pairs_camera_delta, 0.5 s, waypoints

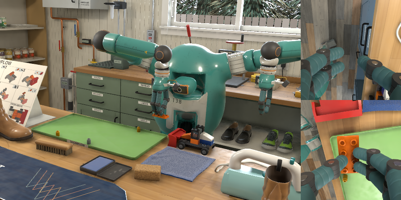R 42 44 1380, -3 96 27, -57 20 -80, 7, tips 0 -13 146, 12 11 147, -12 11 147. L 446 38 1325, -4 96 26, -50 21 -84, 18, tips 0 18 146, 12 -18 147, -12 -16 147. Base. Camera 541, 4 -96 -26

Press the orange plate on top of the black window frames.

R: position x=+52 y=+0 z=-24 rotation rx=+1.4 ry=-37.2 rz=-10.6 grip=-7 thumb thumb_x=+0 thumb_y=+12 thumb_z=-5 index index_x=+0 index_y=-9 index_z=-4 middle middle_x=+0 middle_y=-10 middle_z=-4 | L: position x=-1 y=-1 z=+0 grip=+1 thumb thumb_x=+0 thumb_y=+0 thumb_z=+0 index index_x=+0 index_y=+0 index_z=+0 middle middle_x=+0 middle_y=+0 middle_z=-1
